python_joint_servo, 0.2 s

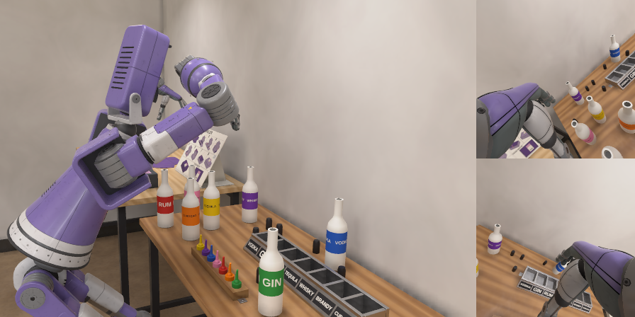R joints 149 8 -71 101 -94 109 -89, 412 79 482, 0 0 -100, 100 0 0, 96, tips 15 -12 123, 21 106 124, 4 106 125, -13 107 122. L joints 10 81 82 108 93 -115 10, 313 476 467, 0 0 -100, -100 0 0, 96, tips 15 12 123, 21 -106 124, 4 -106 125, -13 -107 122. Torso joints 384. Base. Camera 63 -1368 703, 27 94 -22, 96 -28 2
right.servo_j([2.607, 0.145, -1.240, 1.760, -1.644, 1.900, -1.561])
right.gripper.move(0.096)
right.move_thumb(0.015, -0.012, 0.123)
right.move_index(0.021, 0.106, 0.124)
right.move_middle(0.004, 0.106, 0.125)
right.move_ring(-0.013, 0.107, 0.122)
left.servo_j([0.172, 1.418, 1.427, 1.876, 1.621, -2.000, 0.171])
left.gripper.move(0.096)
left.move_thumb(0.015, 0.012, 0.123)
left.move_index(0.021, -0.106, 0.124)
left.move_middle(0.004, -0.106, 0.125)
left.move_ring(-0.013, -0.107, 0.122)
torso.move(0.384)
base.move(0.000, 0.000, 0.000)

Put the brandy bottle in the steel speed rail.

right.servo_j([2.608, 0.145, -1.239, 1.760, -1.643, 1.901, -1.560])
left.servo_j([0.172, 1.418, 1.428, 1.876, 1.621, -2.001, 0.171])
base.move(0.003, 0.033, 0.036)
